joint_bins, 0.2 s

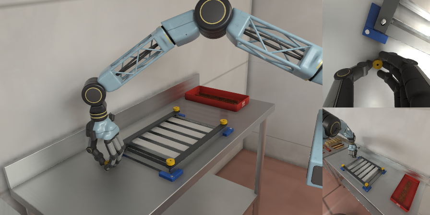R joints 0 61 31 71 -31 59 -154, 846 233 24, -4 0 -100, -99 -15 4, 24, tips 0 -21 175, 30 15 176, 0 26 179, -30 14 176. Torso joints 468. Camera 169 1003 665, 45 -80 -40, -88 -47 -5

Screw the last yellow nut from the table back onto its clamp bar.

128 127 128 128 128 128 128 16 128 128 128 128 126 128 128 128 128 128 128 128 128
